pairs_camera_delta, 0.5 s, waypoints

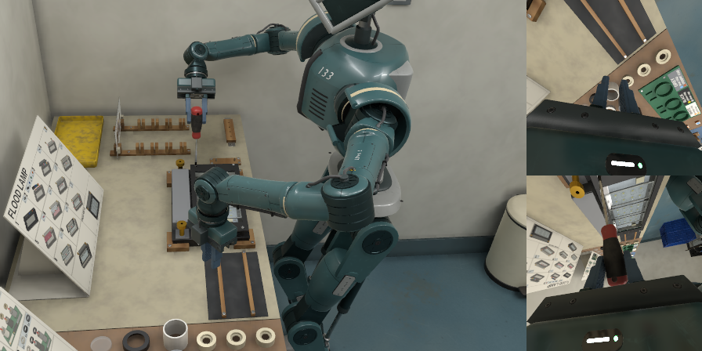R -194 -164 1736, 4 96 -27, 99 0 15, 33. L -116 187 1333, -7 80 60, 69 47 -55, 20. Base. Camera 1124, 7 -80 -59

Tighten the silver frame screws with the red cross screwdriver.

R: position x=+2 y=+1 z=+1 rotation rx=-1.3 ry=+15.4 rz=+10.9 grip=-12 | L: position x=+0 y=+0 z=+0 | base forward=+0 left=+0 turn_left=+0.0
